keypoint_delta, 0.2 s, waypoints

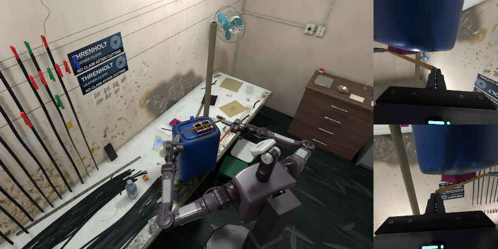R 280 1181 1266, -86 4 50, -50 -3 -86, 2. L -48 1182 1113, 17 4 98, -98 4 17, 2. Base. Camera 1706, 1 69 72, 100 -1 0

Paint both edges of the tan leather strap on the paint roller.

R473499488500500497504500505 L472502488503498498494499500 B500501500
